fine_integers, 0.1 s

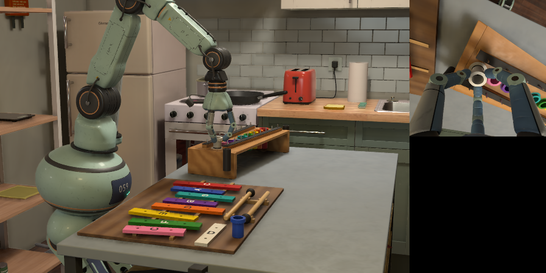R 416 -27 121, 1 0 -100, 18 98 0, 29, tips 0 -22 146, 20 11 146, -18 11 146. Base. Camera 1011 -1837 483, -33 93 -19, 94 33 -1
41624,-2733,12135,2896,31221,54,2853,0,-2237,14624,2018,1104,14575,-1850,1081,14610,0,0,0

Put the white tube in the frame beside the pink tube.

41623,-2737,11188,2888,31222,47,1352,0,-1558,14352,1430,665,14307,-1318,662,14377,-11,-1,0
